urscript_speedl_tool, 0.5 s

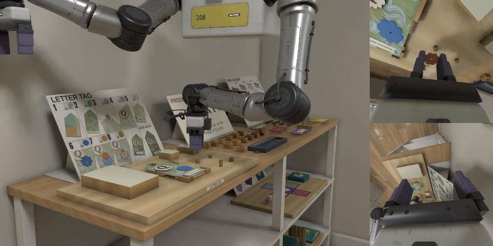R -447 -19 1013, 0 100 0, -82 0 57, 94. L 39 296 1256, 0 100 0, 21 0 98, 29. Base. Camera 384, 0 17 99, 100 0 0

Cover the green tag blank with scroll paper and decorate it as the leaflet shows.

speedl(in_tool([0.000, 0.000, 0.000, 0.00, 0.00, 0.00]), a=5) # right
rq_move(0) # right
speedl(in_tool([0.039, -0.166, 0.017, 0.00, 0.00, 0.00]), a=5) # left
rq_move(255) # left
set_base([0.000, 0.000, 0.000])
